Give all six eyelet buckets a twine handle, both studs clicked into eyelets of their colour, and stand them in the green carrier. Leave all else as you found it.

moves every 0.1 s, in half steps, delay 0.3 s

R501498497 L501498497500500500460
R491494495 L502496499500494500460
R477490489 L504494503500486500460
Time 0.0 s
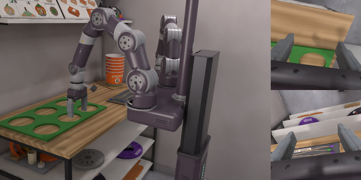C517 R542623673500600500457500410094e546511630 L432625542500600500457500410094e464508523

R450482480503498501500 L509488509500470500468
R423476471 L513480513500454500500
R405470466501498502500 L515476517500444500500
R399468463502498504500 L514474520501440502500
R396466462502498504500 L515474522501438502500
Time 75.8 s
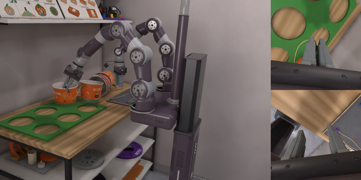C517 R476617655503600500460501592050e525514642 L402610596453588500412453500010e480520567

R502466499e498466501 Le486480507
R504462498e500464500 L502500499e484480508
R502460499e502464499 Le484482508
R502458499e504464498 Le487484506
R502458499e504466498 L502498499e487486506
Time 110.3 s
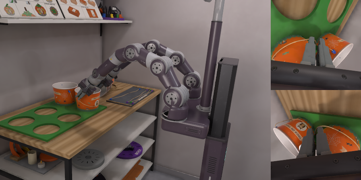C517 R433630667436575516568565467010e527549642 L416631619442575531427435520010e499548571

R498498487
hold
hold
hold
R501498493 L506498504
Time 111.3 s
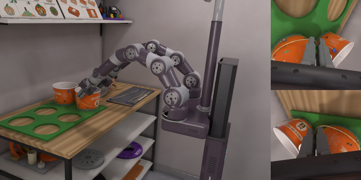C517 R433630667436575516568565467010e527549642 L416631620442575531427435520010e499548571

hold
R503498501500500500512 L501498497498500501512
hold
R502498499 L502496499
hold
hold
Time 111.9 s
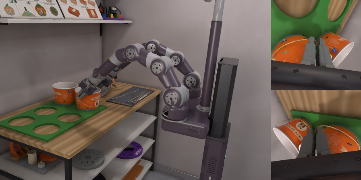C517 R433630667436575516568565467022e527549643 L416631620442575531427435520022e499549571

hold
R506494499 L505496497
R513488498499500498500 L510490493501500497500
R527476500497500495500 L520476481499500494500
R544462503496500491500 L531462467495500489500
R555448513497506490500 L544450454496498484500
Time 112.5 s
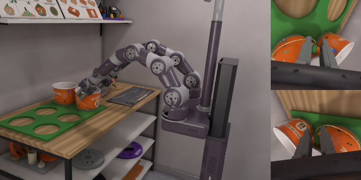C517 R433629667436575516568565467022e527548642 L416630620441575531427435520022e500548571

R562442527504516496500 L555444444504492476500
R556450537512524501500 L557450443511488472500
R537464540515528508500 L549464454516486474500
R521474539520530513500 L542474464517484476500
R517478539521530514500 L539478467517484476500
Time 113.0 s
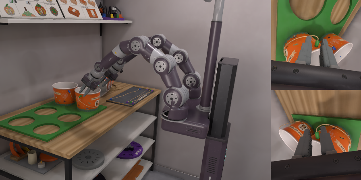C517 R445619670441579519570561463022e536538642 L425620610450582529419444518022e506536564

R509480549526534521500 L550474457519482475500
R492486569536540531500 L569468441522478467500
R476492574540538536500 L581468429522478463500
R467500563537528533500 L584474425518482464500
R461508548529516528500 L584482425515486468500
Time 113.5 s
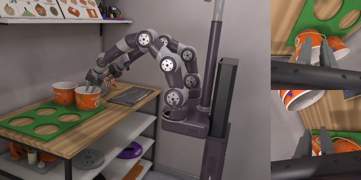C517 R451612682442565549550576458022e544541638 L438612599464586536407463497022e514528554

R461512539525508523500 L585488424512488474500
R463512534520506519500 L575494434508492480500
R465512528520504517500 L555498453505494487500
R468512525516502514500 L532500471502496490500
R478510518512502512500
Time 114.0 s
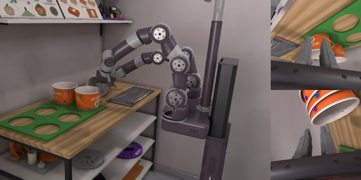C517 R441613699442529577517596477022e534569640 L461606578483586548403494476022e531520541

R487506509508500507500
hold
hold
hold
hold
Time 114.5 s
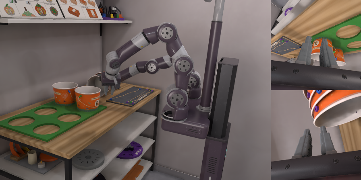C517 R434616704442515580507599487022e529579641 L467606573487586549403500474022e534519540

hold
hold
R503500501
hold
hold
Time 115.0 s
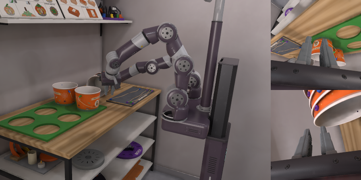C517 R434616704442514580507599487022e529579641 L467606573487586549403500474022e534519540

hold
R501498502500500500524
R498498505
R495498509
R493498512
R490500521498502501500
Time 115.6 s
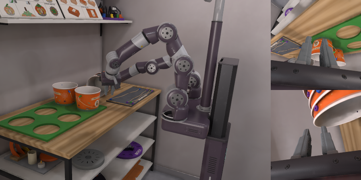C517 R434616704442514580507599487046e529580642 L467606572487586549403500474022e534519540

R485498528
R482502531
R480502532500500500500
R478504533
R480504532
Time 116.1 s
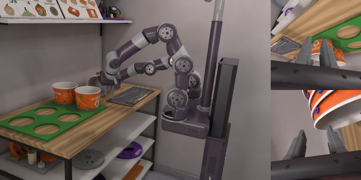C517 R431616709443515581506599487046e526582644 L467606572487586549403500474022e534519540

R486502525
R490500516e486508512 Le498502501
R497498508
R501498502
hold
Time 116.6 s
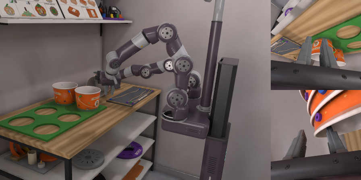C517 R425618718443515581507599486046e520589650 L467606573487586549403500474022e534519540

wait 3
R504496498
hold
hold
R503498501
hold
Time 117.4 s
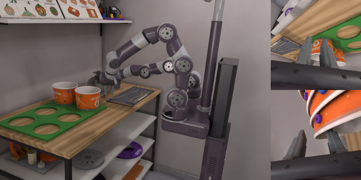C517 R424618719443515581507599487046e520589650 L467606573487586549403500474022e534520540

R502498499500500500496
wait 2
R503496501500500500496
hold
R504498500500500500496
R504498498
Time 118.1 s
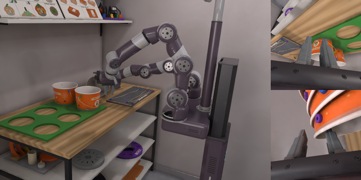C517 R424618718443515581507599486042e520589650 L467606573487586549403500474022e534520540

R502498499500500500496
hold
R502498499500500500496
hold
R504498498500500500496
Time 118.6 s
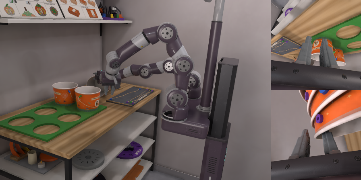C517 R424618719443515581507599486030e520589650 L467606572487586549403500474022e534520540

hold
R503496501500500500496
hold
R503498501500500500496
hold
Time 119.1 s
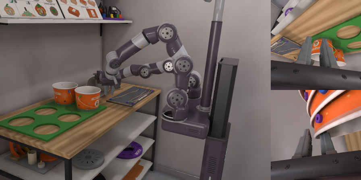C517 R424618718443515581507599486022e520588650 L467606573487586549403500474022e534520540

R504498498501500502496
hold
R502496499500500500497
hold
hold
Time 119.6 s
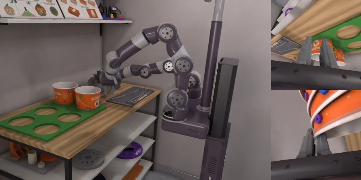C517 R424618719443515581507599487010e520589650 L467606573487586549403500474022e534520540

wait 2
R504496503498500501500
R505492506495500503500
R507486510492498502500
R508480516490498503500
R510478520488498504500
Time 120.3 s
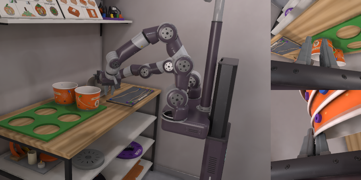C517 R424617719443515581507599486008e520588650 L467606572487586549403500474022e534520540

R508476521486498503500
R509476522486498503500
R509476522488498504500
R511478522487498502500
R511476522486498503500
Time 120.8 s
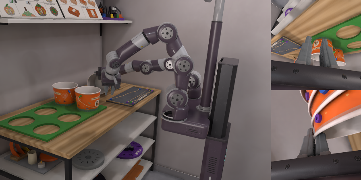C517 R426612724441523577505597475008e522580654 L467606573487586549403500474022e534520540

R512478523488498504500
R510478524488498504500
R509478522486498503500
R509478522486498503500
R510478520486498503500
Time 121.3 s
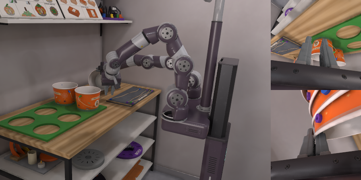C517 R428607730439530573503593464008e524573658 L467606573487586549403500474022e534520540

R509478518484498504500
R508476516484498504500
R510480515486498503500
R508484512487498502500
R505488506492498502500
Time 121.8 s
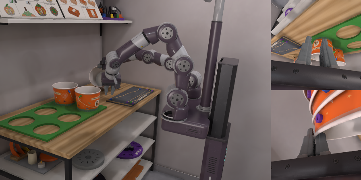C517 R429602736437538568501588452008e525566663 L467606573487586549403500474022e534520540

hold
hold
hold
hold
hold
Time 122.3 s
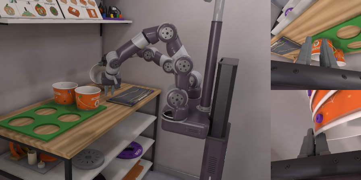C517 R431599739435543563501583444008e526564666 L467606573487586549403500474022e534520540

hold
R503498496
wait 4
R504496496
R504496494 B501499500
R504496494 B501498500
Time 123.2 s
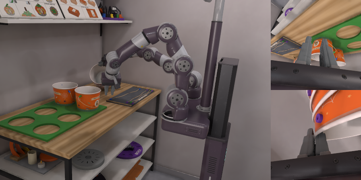C517 R430599739435543563501583444008e526564665 L467606573487586549403500474022e534520540

R502500495 L502498499 B501497500
R503500492 B501496500
R504498489 B502496500
R504498489 B502496500
R503498487 B503495500
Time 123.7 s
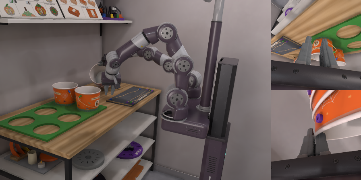C517 R430599738435543563501583444008e526563666 L467606573487586549403500474022e534520541

R504500485 B503494500
R504498485 B503494500
R505498484 B503494500
R505496482 B503493500
R504500480 B504492500
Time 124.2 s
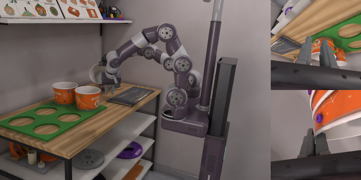C517 R430599738435543563501583444008e526560667 L467606577487586549403500474022e534520544

R504500480 B504491500
R504500480 B504491500
R505500478 L503498501 B505490500
R504498476 B505490500
R501498475 B505490500
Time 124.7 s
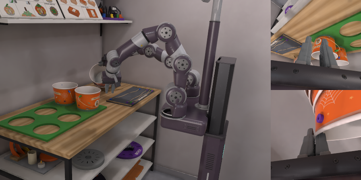C517 R431599738435543563501583444008e527557669 L467606582487586549403500474022e533520549

R504498476 B505489500
R505498473 B506488500
R505500473 B506488500
R505500473 B506488500
R504498471 B506488500
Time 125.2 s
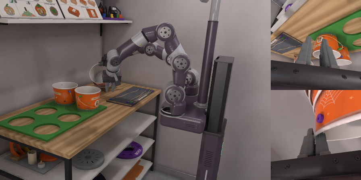C517 R431599738435543563501583444008e528555672 L466606588487586549403500474022e533519556

R503498470 B506487500
R503498470 B506486499
R504498471 B507486499
R505498469e499486485 Le498502501 B507486500
R504498467 B507486500
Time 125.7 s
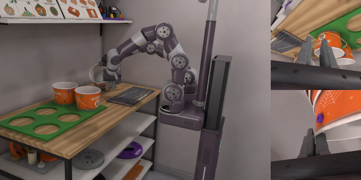C517 R431599738436543563501583444008e529553675 L466606596487586549403500474022e533519564

R504498467 B507486500
R504498467 B507486500
R504498467 B507485500
R504500467 B507485500
R504498467 B507485500
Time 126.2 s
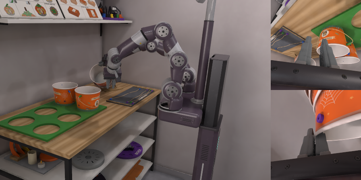C517 R431598738435543563501583444008e529550679 L466606605487586549403500474022e532520572

R503498465 B508484500
R503498465 B508484500
R502500468 B507484500
R503500465 B507484500
R505498464 B508485500
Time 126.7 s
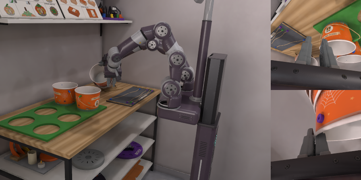C517 R431598738435543563501583444008e530548683 L465606613487586549403500474022e532520580

R505498464 B508485500
R503498465 B508484500
R503498465 B508484500
R505498469 B507485500
R504498467 B507485500
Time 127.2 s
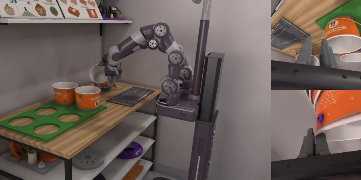C517 R431599738435543563501583444008e530547688 L465606623487586549403500474022e532520589

R503498465 B507484500
R503498465 B507484500
R505498469 B508485500
R503498470 B508485500
R502498468 B507486500
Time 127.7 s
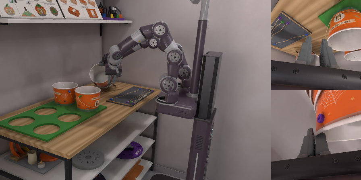C517 R431599738435543563501583444008e531546692 L465606632487586549403500474022e531520599

R504500467 B506486500
R505498469 B507486500
R504498471 B507486500
R502498472 B506487499
R504498471 B506487499
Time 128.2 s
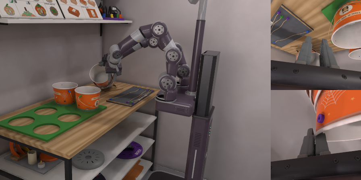C517 R431599738435543563501583444008e531545698 L464606642487586549403500474022e531520610

R504498471 B506487500
R502498472 B506487501
R503498474 B506488500
R504498476 B506489500
R504498476 B506489500
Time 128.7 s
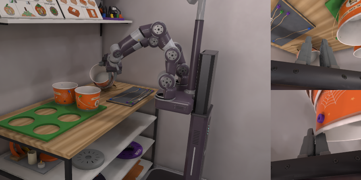C517 R431599738435543563501583444008e531545702 L464606649487586549403500474022e531520616

R504496476 B505489500
R503496479 B505490500
R504498480 B504491500
R504498480 B504491500
R504498480 B504491500
